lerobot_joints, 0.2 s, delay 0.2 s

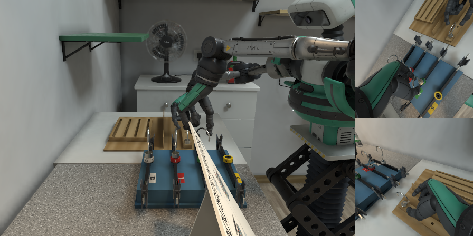R joints 59 61 -60 118 72 -46 51, 479 -81 77, -13 56 -82, 97 22 0, 20, tips 15 22 124, 15 71 126, 7 43 74, -10 40 66, -22 39 59. L joints 129 56 -116 112 98 -72 32, 452 191 150, -32 13 -94, -88 33 34, 9, tips 15 -29 125, 15 -64 126, 6 -43 74, -10 -40 66, -21 -39 60. Torso joints 273. Base. Camera 553 927 421, -4 -95 -30, -100 4 2
{"right_j1.pos": 59.2, "right_j2.pos": 60.8, "right_j3.pos": -60.3, "right_j4.pos": 117.5, "right_j5.pos": 72.3, "right_j6.pos": -46.2, "right_j7.pos": 51.0, "right_grip.pos": 21, "right_thumb_x.pos": 14.8, "right_thumb_y.pos": 22.3, "right_thumb_z.pos": 124.1, "right_index_x.pos": 15.2, "right_index_y.pos": 71.4, "right_index_z.pos": 125.7, "right_middle_x.pos": 6.5, "right_middle_y.pos": 43.2, "right_middle_z.pos": 74.1, "right_ring_x.pos": -9.8, "right_ring_y.pos": 40.4, "right_ring_z.pos": 66.0, "right_little_x.pos": -21.7, "right_little_y.pos": 39.4, "right_little_z.pos": 59.1, "left_j1.pos": 128.8, "left_j2.pos": 56.4, "left_j3.pos": -116.0, "left_j4.pos": 112.0, "left_j5.pos": 98.1, "left_j6.pos": -71.6, "left_j7.pos": 31.8, "left_grip.pos": 10, "left_thumb_x.pos": 15.4, "left_thumb_y.pos": -29.4, "left_thumb_z.pos": 124.6, "left_index_x.pos": 15.0, "left_index_y.pos": -64.4, "left_index_z.pos": 125.8, "left_middle_x.pos": 6.2, "left_middle_y.pos": -43.4, "left_middle_z.pos": 74.1, "left_ring_x.pos": -9.8, "left_ring_y.pos": -40.4, "left_ring_z.pos": 65.9, "left_little_x.pos": -21.3, "left_little_y.pos": -39.1, "left_little_z.pos": 59.6, "t1.pos": 272.9, "forward.pos": 0.0, "left.pos": 0.0, "turn_left.pos": 0.0}

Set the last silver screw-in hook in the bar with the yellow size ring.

{"right_j1.pos": 59.1, "right_j2.pos": 60.8, "right_j3.pos": -60.4, "right_j4.pos": 117.5, "right_j5.pos": 72.3, "right_j6.pos": -46.1, "right_j7.pos": 51.0, "right_grip.pos": 21, "right_thumb_x.pos": 14.6, "right_thumb_y.pos": 22.2, "right_thumb_z.pos": 124.1, "right_index_x.pos": 15.1, "right_index_y.pos": 71.2, "right_index_z.pos": 125.6, "right_middle_x.pos": 6.5, "right_middle_y.pos": 43.3, "right_middle_z.pos": 74.3, "right_ring_x.pos": -9.9, "right_ring_y.pos": 40.4, "right_ring_z.pos": 66.1, "right_little_x.pos": -21.3, "right_little_y.pos": 39.3, "right_little_z.pos": 58.6, "left_j1.pos": 121.2, "left_j2.pos": 54.7, "left_j3.pos": -109.0, "left_j4.pos": 104.5, "left_j5.pos": 113.3, "left_j6.pos": -74.5, "left_j7.pos": -32.3, "left_grip.pos": 10, "left_thumb_x.pos": 14.4, "left_thumb_y.pos": -29.0, "left_thumb_z.pos": 124.6, "left_index_x.pos": 15.0, "left_index_y.pos": -63.3, "left_index_z.pos": 124.8, "left_middle_x.pos": 6.4, "left_middle_y.pos": -43.5, "left_middle_z.pos": 74.8, "left_ring_x.pos": -10.7, "left_ring_y.pos": -40.4, "left_ring_z.pos": 66.1, "left_little_x.pos": -20.9, "left_little_y.pos": -39.1, "left_little_z.pos": 60.4, "t1.pos": 273.7, "forward.pos": 0.0, "left.pos": 0.2, "turn_left.pos": 0.0}
